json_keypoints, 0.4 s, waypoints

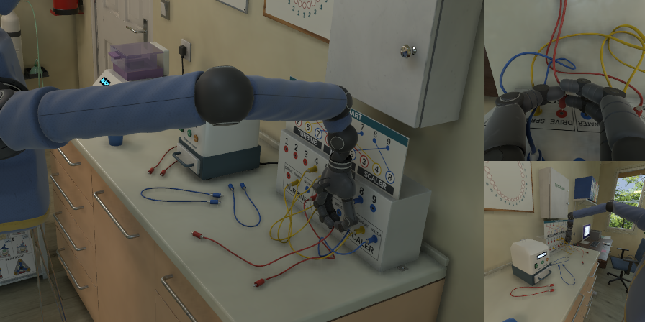R 887 -403 985, 6 2 -100, -22 98 0, 0, tips 0 -12 160, 15 2 159, -15 12 161. Base. Camera 79 -1747 1909, 33 84 -44, 94 -34 5
{"arm": {"points": [880.7, -404.7, 1104.5, 889.6, -412.4, 984.7, 885.2, -392.9, 984.8], "thumb": [0.0, -12.1, 159.8], "index": [15.2, 2.0, 159.2], "middle": [-15.2, 12.3, 161.1]}, "base": [0.0, 0.0, 0.000]}

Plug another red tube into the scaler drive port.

{"arm": {"points": [893.3, -402.4, 1103.2, 900.5, -410.5, 983.3, 896.5, -390.7, 983.4], "thumb": [0.0, 2.9, 149.5], "index": [15.2, -5.9, 153.3], "middle": [-15.2, -2.2, 153.7]}}
